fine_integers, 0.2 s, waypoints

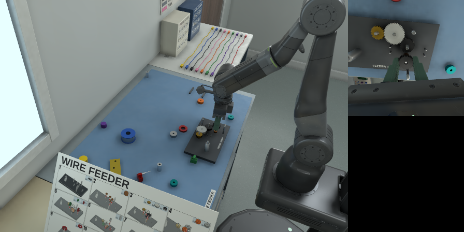R 395 -61 914, 0 0 -100, 18 -98 0, 28. Base. Camera 253 843 1688, 26 -72 -64, -92 -39 7
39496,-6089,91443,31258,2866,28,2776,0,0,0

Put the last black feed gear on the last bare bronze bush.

39433,-6080,90913,31256,2867,43,1711,6,-8,-5
